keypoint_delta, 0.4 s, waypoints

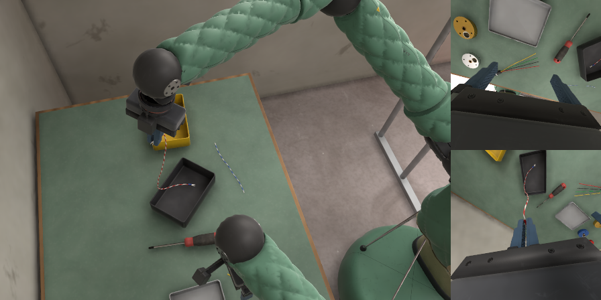R -141 773 488, -15 99 -3, 90 13 -42, 5. L 39 927 242, 0 100 0, -36 0 93, 110. Camera 1978, 2 86 51, 100 -2 0

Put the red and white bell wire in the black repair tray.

R546635542519503494514500511 L499500501
